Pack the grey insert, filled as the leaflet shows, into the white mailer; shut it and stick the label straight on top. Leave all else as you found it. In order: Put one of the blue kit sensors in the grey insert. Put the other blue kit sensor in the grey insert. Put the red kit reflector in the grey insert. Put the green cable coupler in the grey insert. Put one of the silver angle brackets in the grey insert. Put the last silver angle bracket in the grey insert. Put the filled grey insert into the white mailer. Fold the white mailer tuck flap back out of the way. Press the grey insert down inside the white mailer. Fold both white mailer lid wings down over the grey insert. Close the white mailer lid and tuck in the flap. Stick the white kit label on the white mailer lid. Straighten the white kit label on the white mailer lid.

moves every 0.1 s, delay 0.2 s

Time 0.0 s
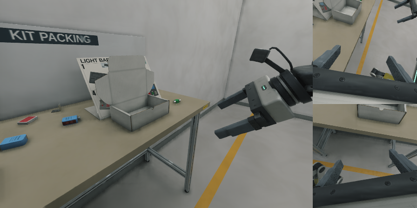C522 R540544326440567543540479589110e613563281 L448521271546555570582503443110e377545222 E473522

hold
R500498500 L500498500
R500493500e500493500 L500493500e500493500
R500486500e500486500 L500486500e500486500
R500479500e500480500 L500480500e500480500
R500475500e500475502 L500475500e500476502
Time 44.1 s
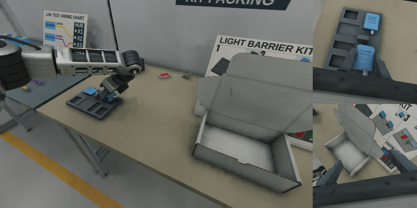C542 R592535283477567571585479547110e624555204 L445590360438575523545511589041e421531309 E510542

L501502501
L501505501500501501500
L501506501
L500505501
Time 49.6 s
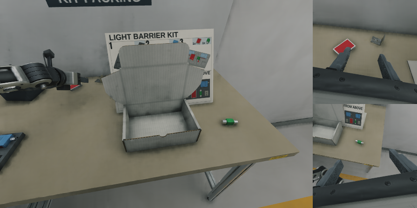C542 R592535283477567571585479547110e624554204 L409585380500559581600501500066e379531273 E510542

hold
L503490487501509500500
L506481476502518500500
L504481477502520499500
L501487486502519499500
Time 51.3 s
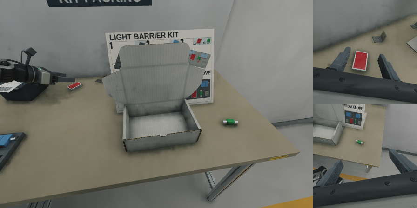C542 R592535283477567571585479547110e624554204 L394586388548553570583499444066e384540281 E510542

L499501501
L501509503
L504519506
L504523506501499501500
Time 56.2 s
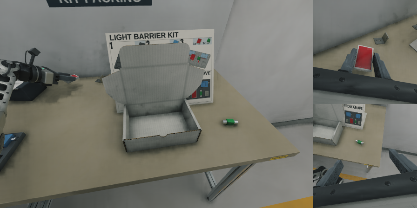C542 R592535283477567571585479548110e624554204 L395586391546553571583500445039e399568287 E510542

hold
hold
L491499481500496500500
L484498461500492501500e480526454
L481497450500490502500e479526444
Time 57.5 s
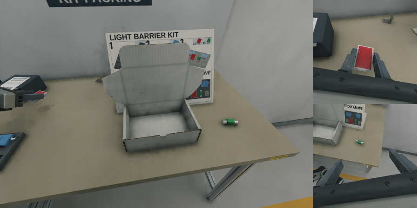C542 R592535283477567571585479548110e624554204 L378583347519555581596506474039e392586240 E510542

L480497448499489502500
L480498447498489502500
L480498447498489501500
L479497447499489501500
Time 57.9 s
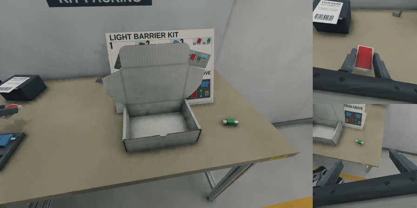C542 R592535283477567571585479548110e624554204 L370582325504557582599508489039e398589224 E510542

L480497448499490501500
L481499450499490501500
L483502454499491501500e519503480
L487508466499493501500
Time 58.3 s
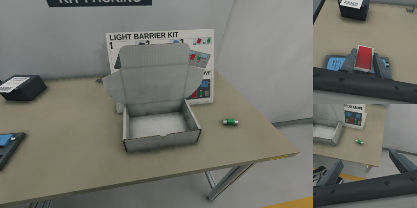C542 R592535283477567571585479547110e624554204 L361580302490558581599510504039e405590211 E510542

L492515479499496500500
L496521490499498500500
L499523497
L500517500
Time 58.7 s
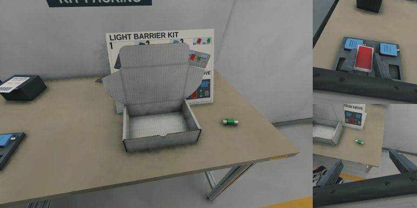C542 R592535283477567571585479548110e624554204 L357585289483559579599511513039e412592206 E510542

hold
hold
hold
L499503499
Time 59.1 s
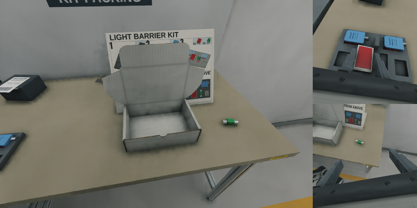C542 R592535283477567571585479547110e624554204 L357590289483559579598511513039e415593206 E510542

L499506498500499500500
L499507499
L500505500
L501503502
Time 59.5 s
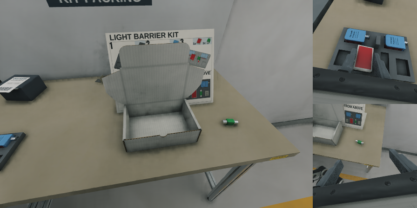C542 R592535283477567571585479547110e624554204 L356592289482559579598511514039e416594206 E510542

L503502503501500499500
L502502503505500495500
L500503501509500491500
L499503499507500492500
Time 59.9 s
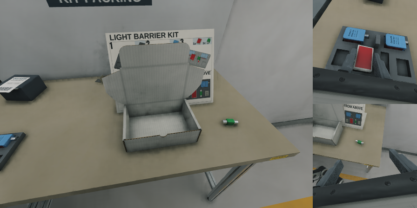C542 R592535283477567571585479547110e624554204 L357593290484557580599508514039e417595207 E510542

L499502499502500497510
L500501500500500500508
L500501500
hold
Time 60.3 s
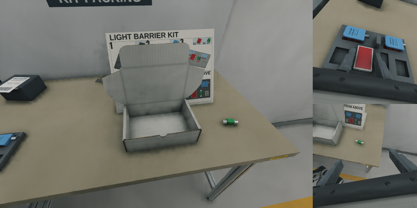C542 R592535283477567571585479547110e624554204 L357594290488553584599500514047e418596208 E510542

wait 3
Re500506508
Re500509514
Re500510515
Re499509515
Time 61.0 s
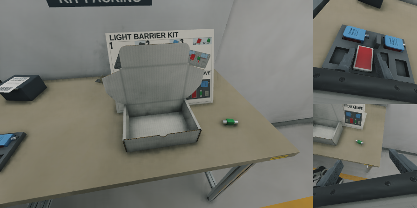C542 R592535283477567571585479547110e624556207 L357594289488553584599500515047e418596208 E510542

Re499509516
Re499509516
Re498510518
Re497509520
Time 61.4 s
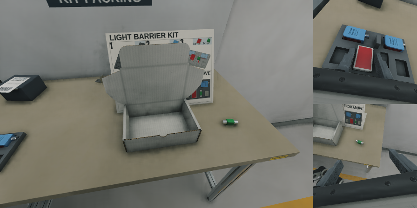C542 R592535283477567571585479547110e624560214 L357594289487553584599500515047e418596208 E510542

Re497507516
hold
hold
hold
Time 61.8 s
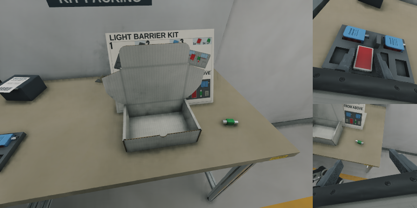C542 R592535283477567571585479548110e623563220 L357594289488553584599500515047e418596208 E510542

R493514513500504502480e499503490 L500484500
R486528527500509504472e497507487 L501468499
R482533532500511504500 L508462497
R482530533501511505500 L516464493
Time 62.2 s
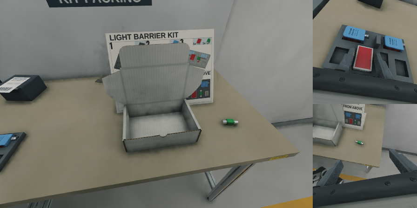C542 R590539287479567571588481544095e622564217 L357590289487553584599500515047e415594207 E510542

R482528535502511505500 L524467489e500496492
R481527536502511505500 L528471487e505498492
R481526534502511505500e504492517 L519484491
R482525532502511506500e494512531 L508495497
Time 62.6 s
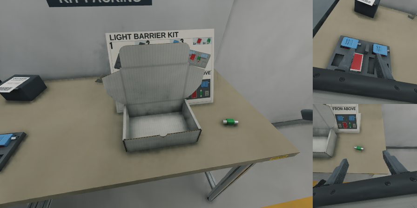C542 R582552302487565575595486529082e624561217 L364575286487553584599501515047e414592204 E510542

R482526533502510506500e488521535 L501500500
R483529533501510505500e484525533
R484534529501509504500
R485537526502508504500
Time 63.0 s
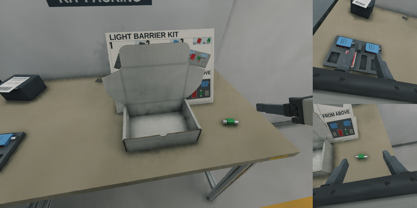C542 R575563316494563578599494513082e620568230 L368572284487553584599501515047e415591203 E510542

R487541523502508503500
R489542520501507503500
R492529513501505502500
R497512505
